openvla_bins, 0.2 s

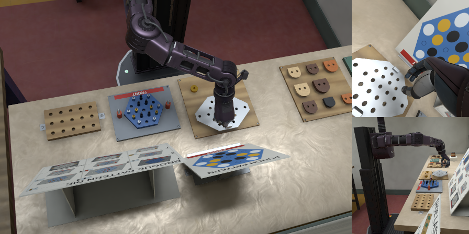R 154 -9 1137, -17 15 97, 29 95 -9, 19, tips 13 24 104, 20 55 105, 5 56 105, -8 34 55, -18 33 50. Base. Camera 1908, 9 -42 -90

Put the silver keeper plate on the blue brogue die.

147 139 135 135 128 139 63 128 128 128 128 128 128 128 128 128 128 128 128 128 128 128 128 128 128
